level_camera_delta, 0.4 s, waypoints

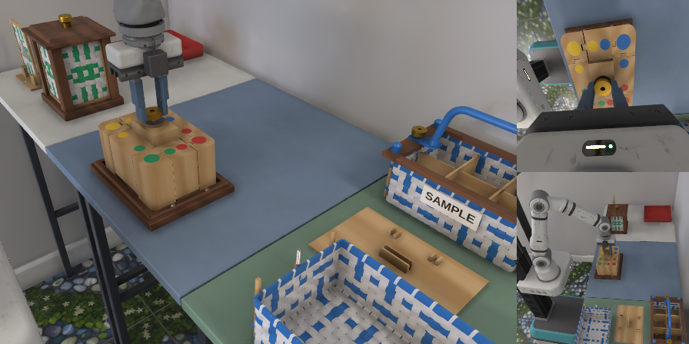R -175 367 711, 0 100 0, 78 0 62, 29. Base. Camera 517, 1 57 82, 100 -2 0

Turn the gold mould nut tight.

R500500500500610500495
